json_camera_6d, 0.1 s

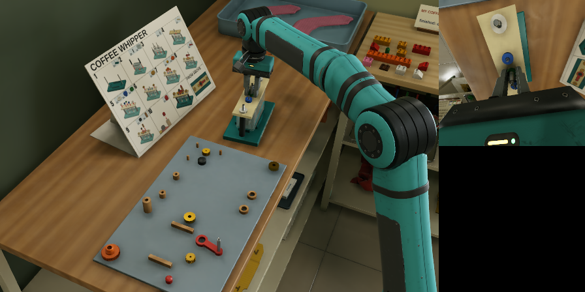R 97 -163 1478, -1 75 67, -95 -22 24, 17. Camera 980, 1 -75 -67
{"arm": {"position": [0.097, -0.163, 1.478], "rotation": [-0.321, 0.628, -0.709, -0.947, -0.219, 0.235], "gripper": 0.017}}

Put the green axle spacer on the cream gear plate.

{"arm": {"position": [0.097, -0.163, 1.478], "rotation": [-0.321, 0.627, -0.709, -0.947, -0.218, 0.236], "gripper": 0.029}}
